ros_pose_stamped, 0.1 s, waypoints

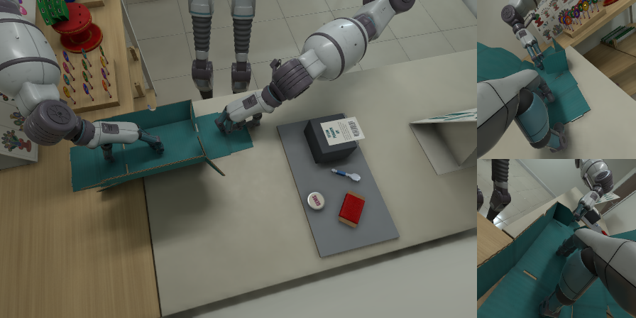R 684 -221 842, 12 7 -99, -35 94 3, 116, tips 24 -11 151, 30 119 156, 6 130 154. L 574 87 827, 9 -9 -99, -33 94 -11, 33, tips 23 -21 137, 23 -95 139, 9 -54 93. Base. Camera 1036 75 1633, -40 2 -92, -4 100 4
right_pose: {position: {x: 0.6843, y: -0.2210, z: 0.8415}, orientation: {x: -0.176, y: 0.982, z: 0.025, w: 0.064}}
right_gripper: {position: 0.1157}
right_thumb: {thumb_x: 0.0244, thumb_y: -0.0114, thumb_z: 0.1512}
right_index: {index_x: 0.0296, index_y: 0.1192, index_z: 0.1561}
right_middle: {middle_x: 0.0059, middle_y: 0.1303, middle_z: 0.1542}
left_pose: {position: {x: 0.5742, y: 0.0870, z: 0.8272}, orientation: {x: -0.168, y: 0.984, z: -0.052, w: 0.035}}
left_gripper: {position: 0.0334}
left_thumb: {thumb_x: 0.0233, thumb_y: -0.0209, thumb_z: 0.1372}
left_index: {index_x: 0.0235, index_y: -0.0952, index_z: 0.1393}
left_middle: {middle_x: 0.0086, middle_y: -0.0542, middle_z: 0.0928}
base: {forward: 0.0000, left: 0.0000, turn_left: 0.000}

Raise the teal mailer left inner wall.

right_pose: {position: {x: 0.6839, y: -0.2228, z: 0.8294}, orientation: {x: -0.176, y: 0.982, z: 0.021, w: 0.064}}
right_gripper: {position: 0.1117}
right_thumb: {thumb_x: 0.0262, thumb_y: -0.0089, thumb_z: 0.1514}
right_index: {index_x: 0.0306, index_y: 0.1158, index_z: 0.1572}
right_middle: {middle_x: 0.0059, middle_y: 0.1304, middle_z: 0.1541}
left_pose: {position: {x: 0.5779, y: 0.0771, z: 0.8412}, orientation: {x: -0.166, y: 0.986, z: -0.014, w: 0.033}}
left_gripper: {position: 0.0196}
left_thumb: {thumb_x: 0.0250, thumb_y: -0.0306, thumb_z: 0.1364}
left_index: {index_x: 0.0234, index_y: -0.0953, index_z: 0.1395}
left_middle: {middle_x: 0.0086, middle_y: -0.0542, middle_z: 0.0931}
base: {forward: -0.0001, left: 0.0000, turn_left: -0.001}
